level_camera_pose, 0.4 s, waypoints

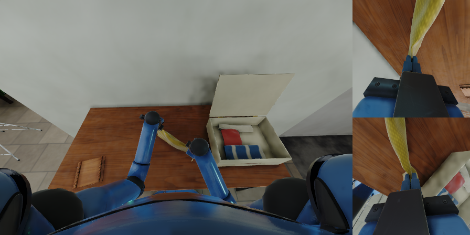R 94 680 271, -1 94 34, 56 -28 78, 6. L -120 681 420, -1 94 34, -57 27 -77, 5. Base. Camera 873, 0 80 60, 100 0 0
R523670318499594534556472578006 L470670355499594534443527423005 B500500500

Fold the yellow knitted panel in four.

R528670316499594534570476568005 L483670363499594534429523433000
